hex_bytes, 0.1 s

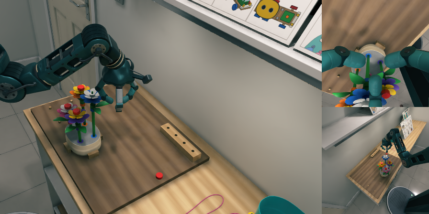R -95 577 754, -3 100 -3, -75 -5 -66, 29, tips 0 -23 136, 19 11 136, -20 11 136. Base. Camera 1634, 4 61 80, 100 -7 0

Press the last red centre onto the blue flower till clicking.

8DF79388F84C8158CCCEA800800800800800800800800800800800800
